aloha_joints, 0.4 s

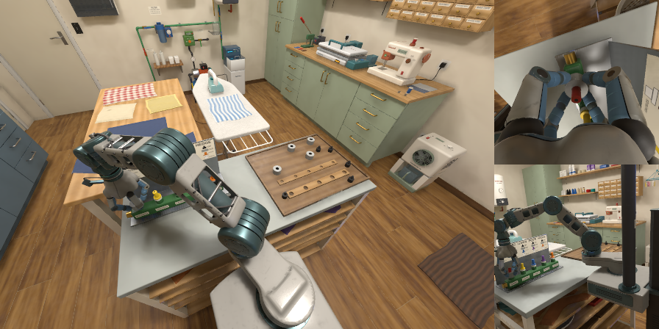R joints -18 -27 35 78 0 67 107, 540 380 95, 0 0 -100, 47 -88 0, 36, tips 0 -27 157, 27 0 157, 0 27 158, -28 0 157. Torso joints 590. Base. Head -23 46. Camera 15 133 704, 64 -27 -72, -39 -92 0
[-0.319, -0.473, 0.614, 1.356, -0.004, 1.169, 1.873, 0.22, 0.000, -0.027, 0.157, 0.027, 0.000, 0.157, 0.000, 0.027, 0.158, -0.028, 0.000, 0.157, 0.590, 0.000, 0.000, 0.000, -0.400, 0.799]

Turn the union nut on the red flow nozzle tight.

[-0.337, -0.452, 0.604, 1.376, 0.001, 1.159, 2.168, 0.29, 0.000, -0.032, 0.158, 0.033, 0.000, 0.157, 0.000, 0.034, 0.158, -0.034, 0.000, 0.158, 0.591, 0.000, 0.000, 0.000, -0.400, 0.799]
